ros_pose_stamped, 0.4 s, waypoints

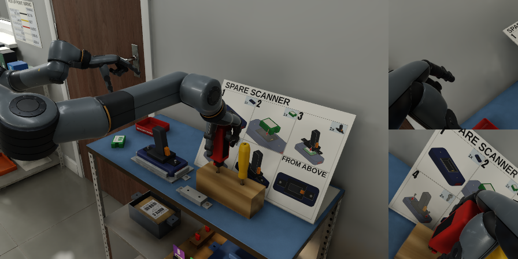R 717 -279 160, -1 4 -100, 92 39 0, 66, tips 17 4 123, 27 87 125, 6 87 125, -13 42 62. L 550 149 233, 50 -9 -86, -86 -19 -48, 71, tips 17 13 122, 29 -105 123, 6 -43 75, -13 -40 66. Base. Camera 347 -958 610, 35 82 -46, 92 -39 0
right_pose: {position: {x: 0.7168, y: -0.2788, z: 0.1601}, orientation: {x: -0.552, y: -0.833, z: -0.012, w: 0.017}}
right_gripper: {position: 0.0662}
right_thumb: {thumb_x: 0.0168, thumb_y: 0.0044, thumb_z: 0.1234}
right_index: {index_x: 0.0272, index_y: 0.0871, index_z: 0.1248}
right_middle: {middle_x: 0.0056, middle_y: 0.0872, middle_z: 0.1248}
right_ring: {ring_x: -0.0133, ring_y: 0.0417, ring_z: 0.0617}
left_pose: {position: {x: 0.5497, y: 0.1486, z: 0.2334}, orientation: {x: -0.736, y: 0.624, z: -0.227, w: 0.132}}
left_gripper: {position: 0.0706}
left_thumb: {thumb_x: 0.0168, thumb_y: 0.0129, thumb_z: 0.1219}
left_index: {index_x: 0.0290, index_y: -0.1050, index_z: 0.1235}
left_middle: {middle_x: 0.0056, middle_y: -0.0435, middle_z: 0.0750}
left_ring: {ring_x: -0.0131, ring_y: -0.0405, ring_z: 0.0665}
base: {forward: 0.0000, left: 0.0000, turn_left: 0.000}

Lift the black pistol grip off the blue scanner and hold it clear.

right_pose: {position: {x: 0.7169, y: -0.2787, z: 0.1624}, orientation: {x: -0.552, y: -0.833, z: -0.013, w: 0.017}}
right_gripper: {position: 0.0668}
right_thumb: {thumb_x: 0.0168, thumb_y: 0.0054, thumb_z: 0.1234}
right_index: {index_x: 0.0271, index_y: 0.0886, index_z: 0.1247}
right_middle: {middle_x: 0.0056, middle_y: 0.0882, middle_z: 0.1248}
right_ring: {ring_x: -0.0134, ring_y: 0.0409, ring_z: 0.0655}
left_pose: {position: {x: 0.5496, y: 0.1486, z: 0.2334}, orientation: {x: -0.736, y: 0.624, z: -0.227, w: 0.132}}
left_gripper: {position: 0.0705}
left_thumb: {thumb_x: 0.0175, thumb_y: 0.0126, thumb_z: 0.1218}
left_index: {index_x: 0.0291, index_y: -0.1050, index_z: 0.1235}
left_middle: {middle_x: 0.0056, middle_y: -0.0435, middle_z: 0.0749}
left_ring: {ring_x: -0.0130, ring_y: -0.0405, ring_z: 0.0672}
base: {forward: -0.0001, left: 0.0000, turn_left: 0.000}
